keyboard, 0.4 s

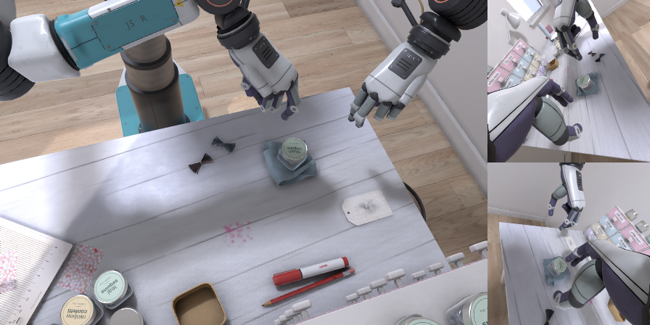R 71 522 413, 0 100 0, 84 0 -54, 62, tips 15 9 122, 24 86 123, 6 86 123, -8 31 78, -18 32 70. L 253 537 411, 0 100 0, 73 0 68, 46, tips 15 -17 122, 24 -78 123, 6 -78 123, -8 -31 78, -18 -32 70. Camera 1405, 4 88 48, 100 -5 0

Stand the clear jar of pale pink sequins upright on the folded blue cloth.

esc
